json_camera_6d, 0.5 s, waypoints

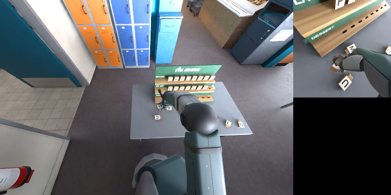R 107 94 857, -59 49 64, 78 13 62, 0, tips 53 61 109, 21 42 64, 4 51 119. Base. Head 70 58. Camera 828, 0 -54 -84
{"arm": {"position": [0.107, 0.094, 0.857], "rotation": [-0.217, -0.864, 0.455, 0.777, 0.129, 0.616], "gripper": 0.000, "thumb": [0.053, 0.061, 0.109], "index": [0.021, 0.042, 0.064], "middle": [0.004, 0.051, 0.119]}, "base": [0.000, 0.000, 0.000], "head": [1.220, 1.005]}

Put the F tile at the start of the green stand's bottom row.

{"arm": {"position": [0.159, 0.056, 0.843], "rotation": [-0.603, -0.797, 0.046, 0.650, -0.456, 0.608], "gripper": 0.000, "thumb": [0.049, 0.065, 0.108], "index": [0.020, 0.042, 0.064], "middle": [0.005, 0.049, 0.118]}, "base": [0.000, 0.000, 0.000], "head": [1.218, 1.005]}
